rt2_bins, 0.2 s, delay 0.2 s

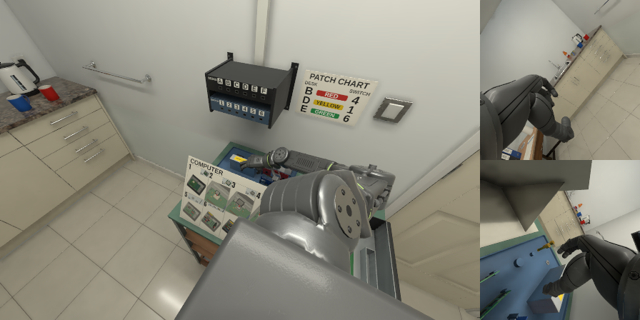R 324 -571 138, 30 -20 -93, 92 34 22, 63, tips 13 1 105, 20 77 105, 5 77 105, -8 34 56, -18 33 50. L 533 298 377, 41 8 -91, -91 15 -40, 28, tips 13 -11 91, 13 -67 92, 5 -36 62, -8 -34 55, -18 -33 50. Base. Head -60 46. Camera 96 -75 772, 34 -60 -72, -87 -50 0

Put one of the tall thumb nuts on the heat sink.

0 127 129 129 128 128 128 55 128 128 128 128 128 128 128 128 128 128 128 128 128 128 128 126 129 128 128 128 128 165 128 128 128 128 128 128 128 128 128 128 128 128 128 128 128 128 128 128 128 128
